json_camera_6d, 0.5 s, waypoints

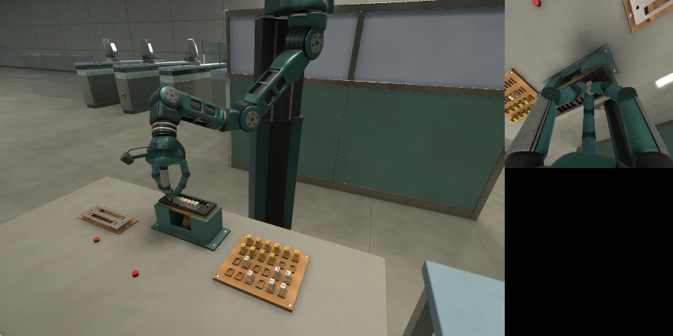R -222 64 681, -1 90 43, -10 -43 90, 9, tips 0 -12 153, 12 7 152, -12 7 152. Base. Camera 486, 2 -90 -43
{"arm": {"position": [-0.222, 0.064, 0.681], "rotation": [-0.995, 0.028, -0.093, -0.096, -0.430, 0.898], "gripper": 0.009, "thumb": [0.000, -0.012, 0.153], "index": [0.012, 0.007, 0.152], "middle": [-0.012, 0.007, 0.152]}, "base": [0.000, 0.000, 0.000]}

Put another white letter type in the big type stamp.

{"arm": {"position": [-0.222, 0.062, 0.680], "rotation": [-0.994, 0.032, -0.100, -0.104, -0.430, 0.897], "gripper": 0.000, "thumb": [0.000, -0.008, 0.151], "index": [0.007, 0.004, 0.149], "middle": [-0.008, 0.005, 0.150]}, "base": [0.000, 0.000, 0.000]}
